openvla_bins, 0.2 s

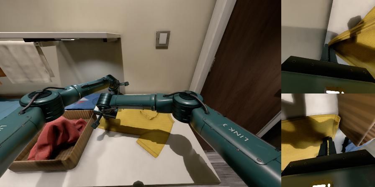R -203 136 556, -29 49 82, -95 -27 -18, 6. L -175 -3 740, -1 33 94, 0 94 -33, 3. Base. Head -1 31. Camera 426, 0 -85 -52

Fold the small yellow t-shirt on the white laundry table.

129 130 124 128 128 128 19 127 133 123 120 128 128 3 128 128 128 128 128
